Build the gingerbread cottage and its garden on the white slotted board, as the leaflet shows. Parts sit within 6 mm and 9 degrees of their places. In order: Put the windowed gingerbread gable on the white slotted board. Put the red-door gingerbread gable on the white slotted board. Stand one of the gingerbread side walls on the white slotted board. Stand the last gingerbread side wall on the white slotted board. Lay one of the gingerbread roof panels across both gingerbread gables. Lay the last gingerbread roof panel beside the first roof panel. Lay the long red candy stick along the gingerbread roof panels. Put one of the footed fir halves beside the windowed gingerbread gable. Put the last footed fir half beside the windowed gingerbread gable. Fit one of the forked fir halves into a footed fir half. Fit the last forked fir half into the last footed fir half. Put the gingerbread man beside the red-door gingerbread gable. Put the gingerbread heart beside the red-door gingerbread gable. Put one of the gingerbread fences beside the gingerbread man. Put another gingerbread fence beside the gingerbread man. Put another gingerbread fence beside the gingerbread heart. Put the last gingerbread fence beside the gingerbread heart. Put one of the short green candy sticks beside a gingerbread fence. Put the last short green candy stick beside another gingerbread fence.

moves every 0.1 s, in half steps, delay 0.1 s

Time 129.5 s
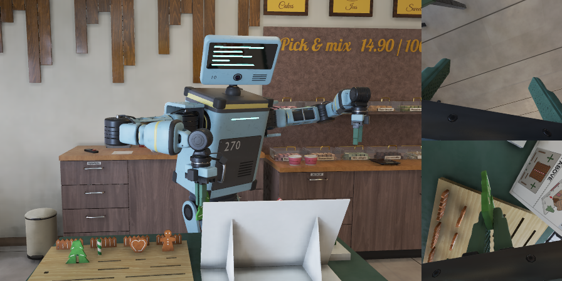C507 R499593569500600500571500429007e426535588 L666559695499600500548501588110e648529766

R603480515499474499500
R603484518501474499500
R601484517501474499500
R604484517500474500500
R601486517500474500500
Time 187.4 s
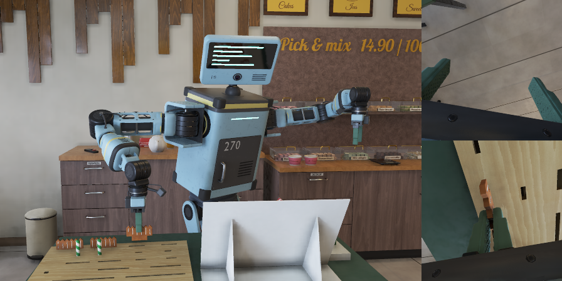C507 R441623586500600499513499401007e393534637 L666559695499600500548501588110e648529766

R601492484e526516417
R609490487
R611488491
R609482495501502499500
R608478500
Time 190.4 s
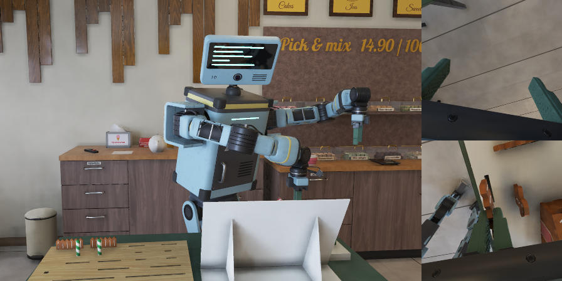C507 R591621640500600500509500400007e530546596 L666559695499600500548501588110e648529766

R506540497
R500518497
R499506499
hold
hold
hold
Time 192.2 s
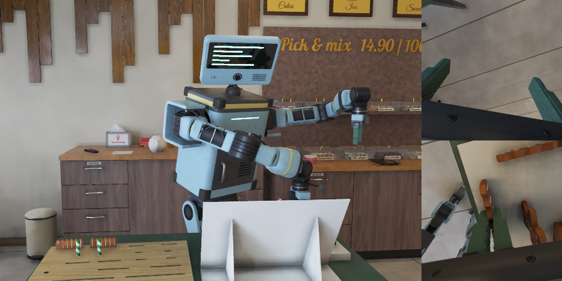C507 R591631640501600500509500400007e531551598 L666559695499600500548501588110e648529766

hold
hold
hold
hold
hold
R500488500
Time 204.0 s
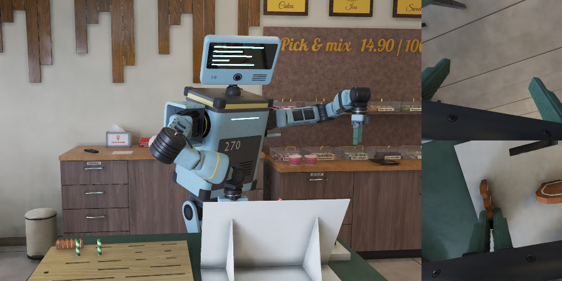C507 R522633615501600500600499509016e465545575 L666559695499600500548501588110e648529766

R500500500
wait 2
R500488500e501488499
R500474500
R500456500
R499446496
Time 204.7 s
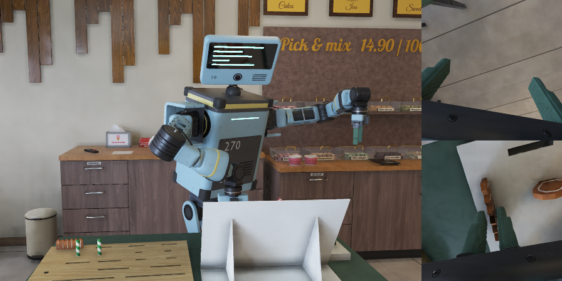C507 R522627615501600500600499509016e463542574 L666559695499600500548501588110e648529766

R486452477500502500500
R471468455500504500500
R458478435500510500500
R445482422500518500513
R435486418500526500500e396488541
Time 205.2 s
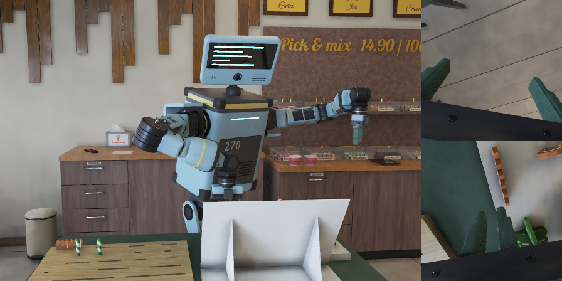C507 R513618602501600500600499501021e444536579 L666559695499600500548501588110e648529766

R430488421499530501500e406492546
R428490428499530501500
R424492432501530501500
R420494433500532500500
R415496437499532501500
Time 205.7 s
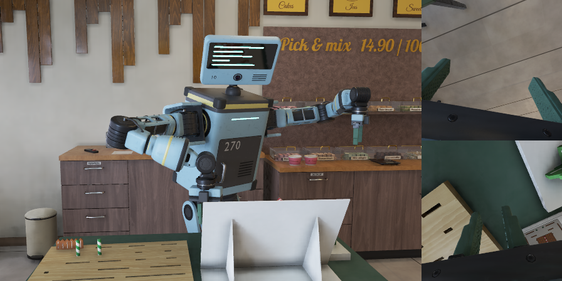C507 R493615581501600500596499472029e419537594 L666559695499600500548501588110e648529766

R411496444499530501500
R408496447500530500500
R406498454500532500500e451512558
R405498461499532501500e459516558
R402498467500530503500e462516559
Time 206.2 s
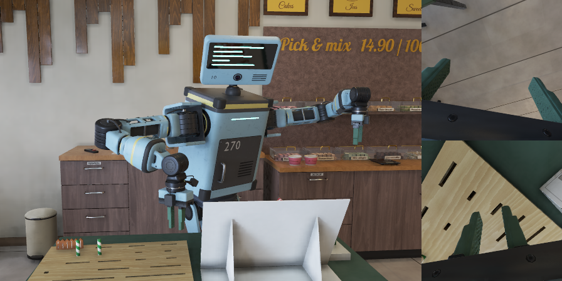C507 R467614567501600499583499445029e404540611 L666559695499600500548501588110e648529766

R399500472500530500500e469512554
R396500478500532500500e470514559
R394502485499532501500
R396504492500530503500
R397500496500530500500e479506553
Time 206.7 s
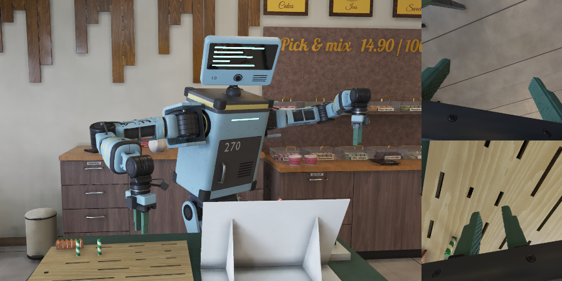C507 R438614562501600499564499423029e397543626 L666559695499600500548501588110e648529766

R398506506500530500500e482510553
R396506510499532501500e485508551
R396508516500532503500e488506548
R399506522500530500500e490506545
R400508529500530500500e492504546
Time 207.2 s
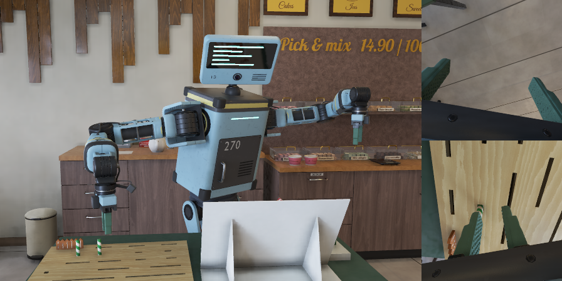C507 R410616565501600499538499408029e393545640 L666559695499600500548501588110e648529766

R400510534500530500500e493504545
R403510537499528501500e495506544
R407514542500526503500e496506540
R420518541501518501500e498506532
R433522539500510500500e498506527
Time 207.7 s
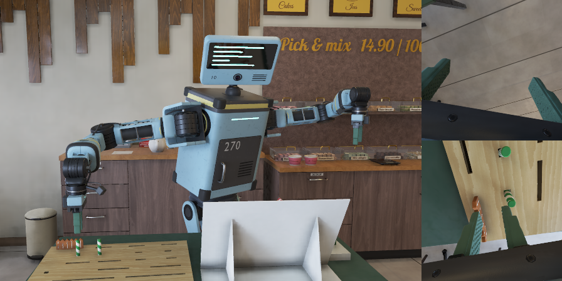C507 R384620576500600499515499401029e391547651 L666559695499600500548501588110e648529766

R458522526e500508517
R481522512
R494514503
hold
hold
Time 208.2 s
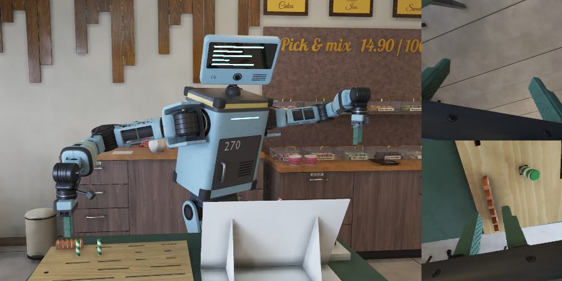C507 R378624579500600499513499401029e391548653 L666559695499600500548501588110e648528766

hold
R500510500
R500522500
R499532499500502500500
R499536499
R500528500
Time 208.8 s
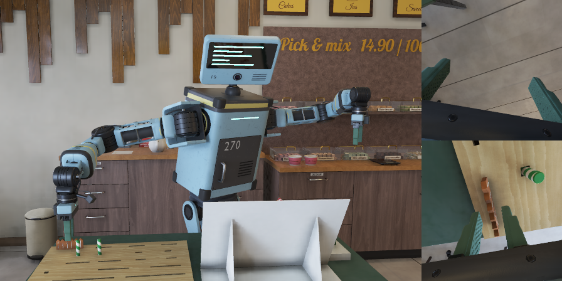C507 R377630579500600499512499401029e392550652 L666559695499600500548501588110e648528766

R500516500
R500508500
hold
hold
R500500500500500500479
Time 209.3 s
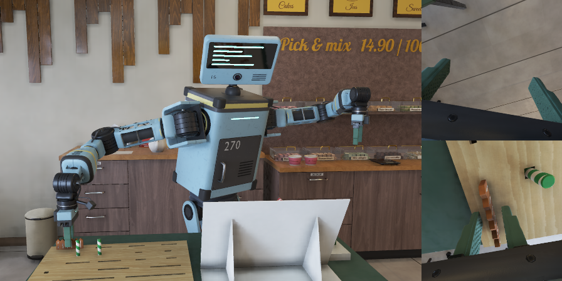C507 R377633579500600499512499401029e392551651 L666559695499600500548501588110e648528766

hold
hold
hold
hold
hold
R500488500e500500506
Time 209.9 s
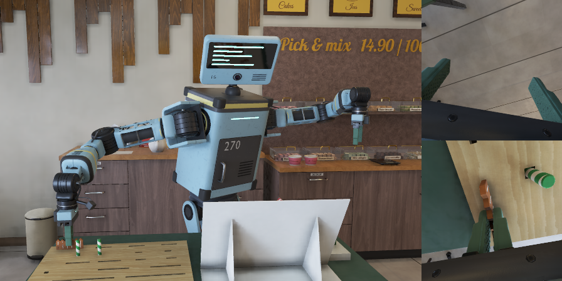C507 R377633579500600499512499401007e392551651 L666559695499600500548501588110e648528766

R500474500e498494507
R501458499e497484508
R506448497e496480507
R524442485e496478501
R547442471e497480489
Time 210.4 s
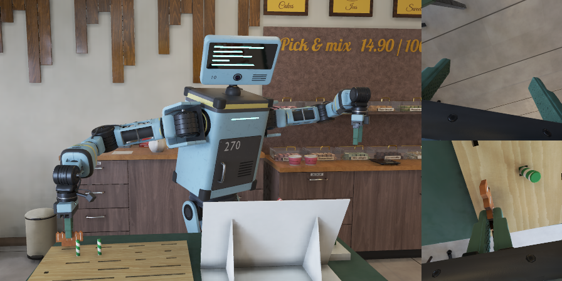C507 R379623579500600499512499401007e391547653 L666559695499600500548501588110e648528766

R567448461e499480473
R582454455e501484466
R589458457e502490462
R593462461e505492459
R597466466e507494455
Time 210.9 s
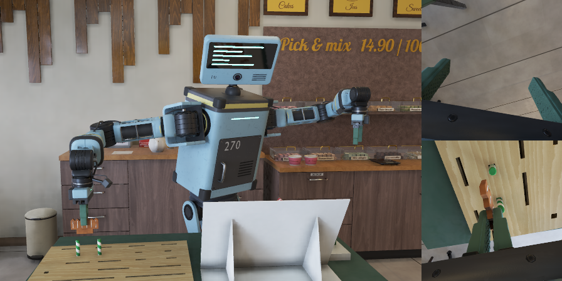C507 R400609568500600499512499401007e392543644 L666559695499600500548501588110e648529766

R598468467e510496449
R600470471e510492452
R600474477e514494448
R604474481e517498445
R605478488
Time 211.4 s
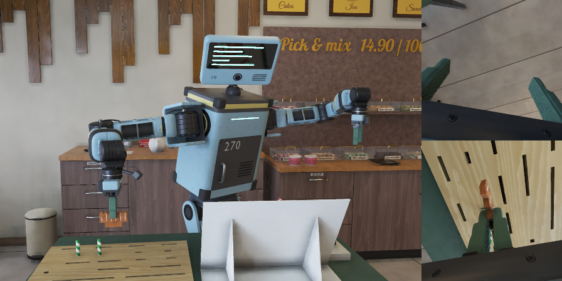C507 R427601560500600499512499401007e395542630 L666559695499600500548501588110e648529766

R606478495500502500500
R605482502
R606484507
R606486512500500497500
R604490519
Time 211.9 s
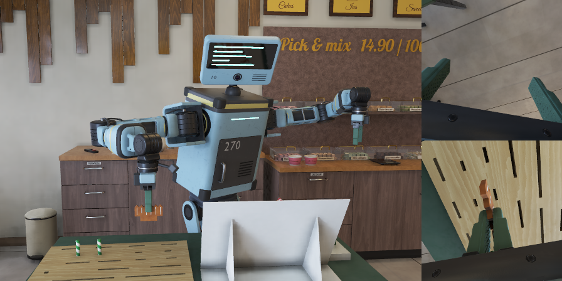C507 R456596560500600499511499401007e402538614 L666559695499600500548501588110e648529766

R604492528
R602496535
R598498539
R595500548500502500500
R593504555
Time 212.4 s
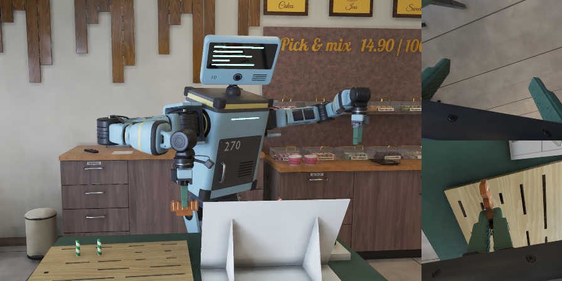C507 R485594570501600499511499401007e414535598 L666559695499600500548501588110e648529766

R589508559
R583510564e563486448
R580514570
R576516571
R572522578
